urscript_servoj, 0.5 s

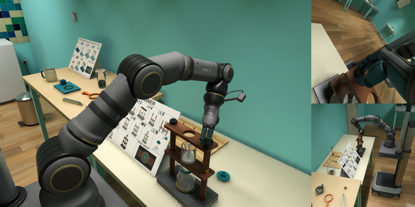R joints 13 43 10 64 -20 108 159, 469 -103 292, 0 0 -100, -95 -31 0, 23, tips 8 20 104, 19 57 105, 3 55 105. Torso joints 569. Base. Camera -42 -431 708, 59 68 -44, 75 -66 -1
servoj([0.2186, 0.7513, 0.1765, 1.1233, -0.3567, 1.8785, 2.7680])
rq_move(182)
set_thumb([0.008, 0.020, 0.104])
set_index([0.019, 0.057, 0.105])
set_middle([0.003, 0.055, 0.105])
set_torso([0.569])
set_base([0.000, 0.000, 0.0000])

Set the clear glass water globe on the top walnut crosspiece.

servoj([0.2896, 0.5214, 0.2542, 1.1662, -0.2741, 1.8474, 2.4691])
rq_move(43)
set_thumb([0.012, -0.002, 0.104])
set_index([0.017, 0.080, 0.106])
set_middle([0.004, 0.080, 0.105])
set_base([0.000, 0.000, 0.0001])
